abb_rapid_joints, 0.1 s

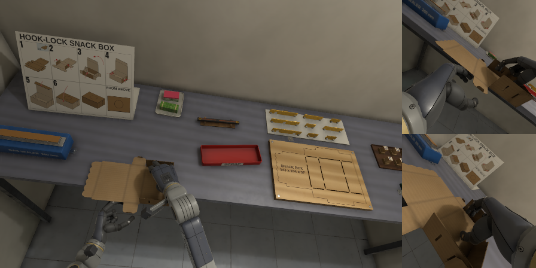R joints 36 50 -54 93 45 -62 0, 606 -106 27, 30 17 -94, 80 49 35, 49, tips 15 16 124, 24 79 126, 6 79 126, -10 40 66, -22 39 59. L joints 59 18 -110 108 -46 -49 142, 495 -18 -25, 62 -73 -29, -77 -64 -4, 51, tips 15 -14 124, 24 -79 126, 6 -80 125, -10 -41 66, -21 -39 60. Torso joints 404. Base. Camera 236 -171 884, 57 -8 -82, 8 -99 15
T_ROB_R: MoveAbsJ [36.2,50.4,-53.9,93.2,45.2,-62.0,-0.3], vmax, fine, tool0;
T_ROB_R: g_MoveTo 48.7;
T_ROB_R: Set_thumb [15.2,15.6,124.1];
T_ROB_R: Set_index [24.0,79.5,125.5];
T_ROB_R: Set_middle [6.2,79.0,125.5];
T_ROB_R: Set_ring [-9.7,40.3,66.0];
T_ROB_R: Set_little [-21.6,39.0,59.4];
T_ROB_L: MoveAbsJ [58.7,18.5,-109.7,107.9,-45.5,-49.4,141.6], vmax, fine, tool0;
T_ROB_L: g_MoveTo 50.9;
T_ROB_L: Set_thumb [14.6,-13.6,124.4];
T_ROB_L: Set_index [23.6,-79.4,125.7];
T_ROB_L: Set_middle [6.1,-79.7,125.5];
T_ROB_L: Set_ring [-9.8,-40.6,65.8];
T_ROB_L: Set_little [-21.1,-39.0,59.7];
Set_torso [403.7];
Set_base [0.0,0.0,0.0];

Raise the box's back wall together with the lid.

T_ROB_R: MoveAbsJ [36.4,49.4,-54.4,92.8,44.9,-61.1,-0.9], vmax, fine, tool0;
T_ROB_R: g_MoveTo 59.3;
T_ROB_R: Set_thumb [15.1,4.4,125.0];
T_ROB_R: Set_index [24.0,79.8,125.6];
T_ROB_R: Set_middle [6.2,78.8,125.2];
T_ROB_R: Set_ring [-9.8,39.7,66.1];
T_ROB_R: Set_little [-21.4,39.0,59.2];
T_ROB_L: MoveAbsJ [57.1,25.2,-107.9,111.1,-38.1,-48.6,133.2], vmax, fine, tool0;
T_ROB_L: g_MoveTo 51.3;
T_ROB_L: Set_thumb [14.7,-13.2,124.3];
T_ROB_L: Set_middle [6.1,-79.7,125.4];
T_ROB_L: Set_ring [-9.9,-40.7,65.8];
T_ROB_L: Set_little [-20.8,-39.0,59.7];
